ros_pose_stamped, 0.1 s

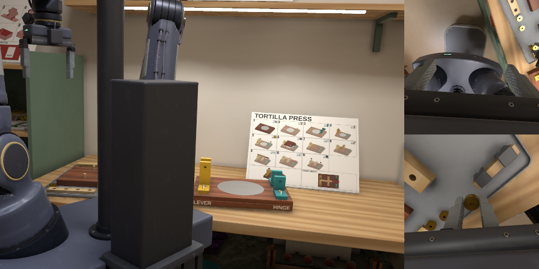R 260 -352 80, 1 0 -100, -100 2 -1, 24. L 304 -52 403, 0 0 -100, 0 -100 0, 110. Base. Camera -648 466 436, 62 -76 -17, -77 -64 4
right_pose: {position: {x: 0.2600, y: -0.3517, z: 0.0795}, orientation: {x: -0.700, y: 0.715, z: -0.002, w: 0.004}}
right_gripper: {position: 0.0238}
left_pose: {position: {x: 0.3045, y: -0.0523, z: 0.4034}, orientation: {x: -1.000, y: 0.000, z: 0.002, w: 0.001}}
left_gripper: {position: 0.1100}
base: {forward: 0.0000, left: 0.0000, turn_left: 0.000}

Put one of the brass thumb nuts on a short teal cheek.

right_pose: {position: {x: 0.2484, y: -0.3674, z: 0.1148}, orientation: {x: -0.733, y: 0.680, z: 0.003, w: 0.005}}
right_gripper: {position: 0.0000}
left_pose: {position: {x: 0.3042, y: -0.0531, z: 0.4035}, orientation: {x: -1.000, y: 0.000, z: 0.001, w: 0.001}}
